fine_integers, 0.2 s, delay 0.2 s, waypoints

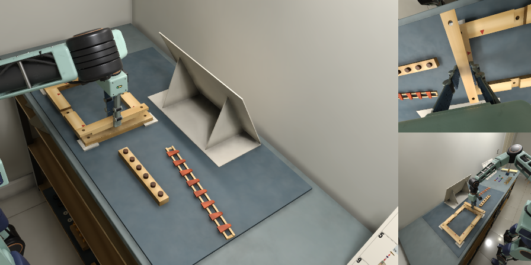R 475 69 81, 0 -2 -100, -2 100 -2, 29. Base. Camera 11 -841 974, 50 54 -68, 79 -61 10
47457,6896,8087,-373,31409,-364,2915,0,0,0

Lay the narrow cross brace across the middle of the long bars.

49155,21155,7795,24,31357,-1206,0,-27,-16,-1
